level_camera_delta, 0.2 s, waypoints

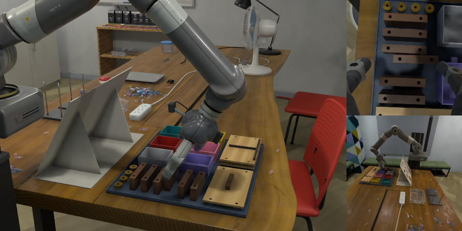R 8 515 1003, -48 87 15, 30 0 95, 115, tips 0 -71 176, 30 125 157, 0 68 179, -30 123 158. Base. Camera 609, 0 35 94, 100 0 0

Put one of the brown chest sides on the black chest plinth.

R513496496500500500501t500500500i500500500m500500500r500501499 B500500500
